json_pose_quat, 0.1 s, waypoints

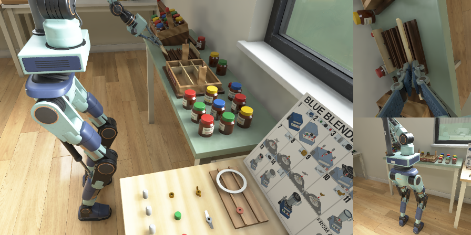R 440 318 878, 74 5 -67, -67 -4 -74, 4. Base. Camera 263 -1040 1395, 18 78 -60, 98 -19 4
{"arm": {"position": [0.440, 0.318, 0.878], "rotation": [0.297, -0.667, 0.625, -0.277], "gripper": 0.004}, "base": [0.000, 0.000, 0.000]}

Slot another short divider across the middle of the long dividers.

{"arm": {"position": [0.454, 0.320, 0.891], "rotation": [0.220, -0.696, 0.652, -0.204], "gripper": 0.000}, "base": [0.000, 0.001, 0.000]}
